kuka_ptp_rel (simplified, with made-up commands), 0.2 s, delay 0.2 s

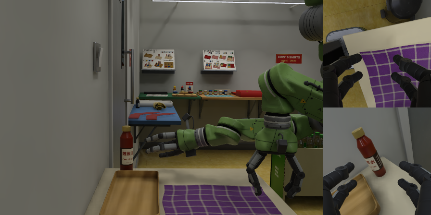R joints -11 -29 45 74 110 41 -14, 602 -223 98, 89 -33 -30, -43 -83 -36, 79, tips 18 -48 146, 18 47 147, -18 47 147, -18 -48 147. L joints -22 -46 62 98 117 151 -52, 318 103 83, 0 0 -100, 98 -20 0, 55, tips 18 36 147, 18 -35 147, -18 -35 147, -18 35 147. Torso joints 727. Base. Camera 592 873 372, -1 -99 -12, -100 1 1

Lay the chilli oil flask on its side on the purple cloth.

R: PTP_REL {A1 0.58, A2 4.11, A3 -5.00, A4 -1.64, A5 -10.64, A6 -1.55, A7 4.60}
R: GRIP(80.0)
L: PTP_REL {A1 -0.68, A2 0.29, A3 -2.45, A4 1.98, A5 0.45, A6 -0.58, A7 4.64}
L: GRIP(55.2)
